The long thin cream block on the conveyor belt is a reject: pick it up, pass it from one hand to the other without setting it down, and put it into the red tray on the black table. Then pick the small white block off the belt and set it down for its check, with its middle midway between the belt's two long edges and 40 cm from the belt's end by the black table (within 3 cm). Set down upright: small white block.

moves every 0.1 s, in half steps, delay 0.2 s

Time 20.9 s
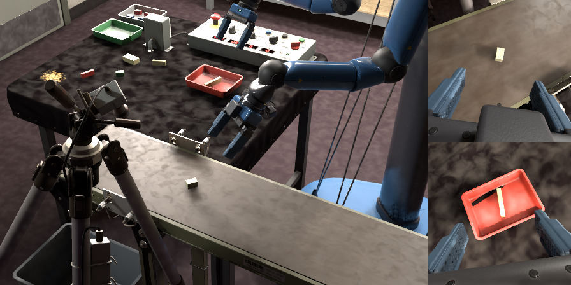C537 R505742724455579458433501574094e600695706 L496734564441577475462500592094e608693596

hold
hold
hold
hold
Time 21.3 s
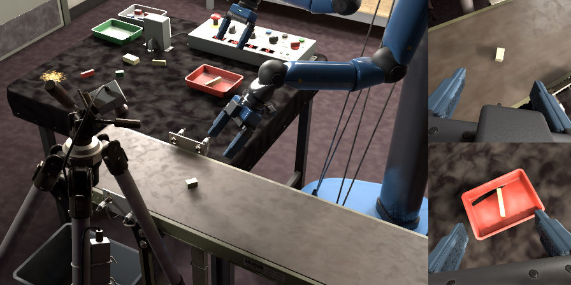C537 R505742724455579458433501574094e600695706 L496734564441577475462500592094e608693596

hold
hold
hold
hold
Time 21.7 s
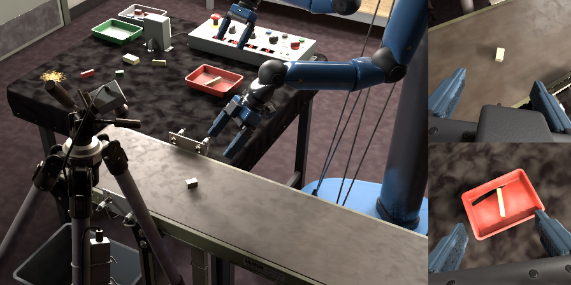C537 R505742724455579458433501574094e600695706 L496734564441577475462500592094e608693596

done
